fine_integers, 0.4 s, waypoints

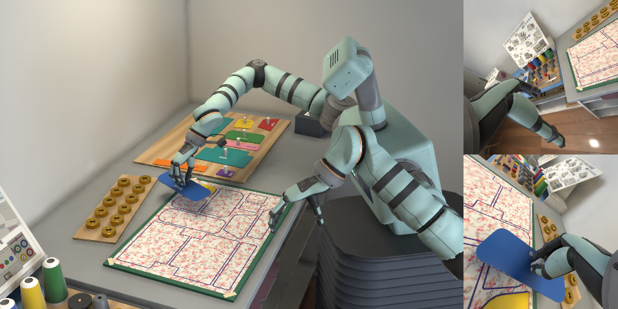R 622 -157 81, 0 -1 -100, 90 44 -1, 5, tips 13 31 104, 20 47 106, 5 49 105. L 418 374 256, 0 0 -100, -100 0 0, 81, tips 13 10 103, 18 -89 104, 3 -90 105. Base. Camera 683 1300 885, -13 -89 -44, -99 14 0
62153,-15681,8071,16675,26611,-172,507,1284,3054,10436,2001,4716,10570,501,4925,10517,41790,37361,25630,22231,-22175,-8,8060,1268,1035,10330,1783,-8905,10425,340,-8954,10525,0,0,0

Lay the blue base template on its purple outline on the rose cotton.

61014,-5741,6198,12610,28753,-50,0,1301,3445,10318,1981,4431,10416,487,4710,10394,41797,37436,25568,22233,-22180,3,8060,1268,1036,10330,1784,-8905,10425,340,-8954,10524,-3,-1,-1
